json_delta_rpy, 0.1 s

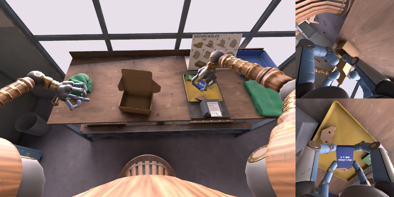R 719 -448 82, 1 -1 -100, 99 -11 1, 73, tips 0 -47 178, 48 2 177, 3 45 177, -45 -3 177. L 554 386 173, -12 -76 -64, 11 63 -77, 15, tips 0 0 178, 34 0 132, 0 -34 132, -34 0 132. Base. Head -2 59. Camera 106 -2 908, 52 -2 -86, -3 -100 0

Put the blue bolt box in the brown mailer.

{"right": {"position": {"x": -10.3, "y": 14.2, "z": 11.0}, "rotation": {"roll": 0.2, "pitch": 0.1, "yaw": 1.6}, "grip": 0.29}}
